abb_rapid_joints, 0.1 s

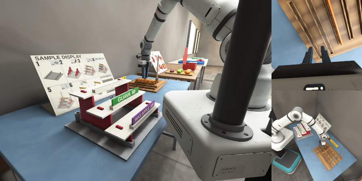R joints -19 46 88 0 46 -19, 630 202 899, -1 0 -100, 61 -79 -1, 24. Torso joints 535. Base. Camera -280 360 1100, 94 -9 -32, -9 -100 1
MoveAbsJ [-19.4,46.2,88.3,0.4,45.7,-18.5], vmax, fine, tool0;
g_MoveTo 23.9;
Set_torso [534.6];
Set_base [0.0,0.0,0.0];

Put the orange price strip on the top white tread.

MoveAbsJ [-16.6,52.5,77.5,0.4,50.1,-33.8], vmax, fine, tool0;
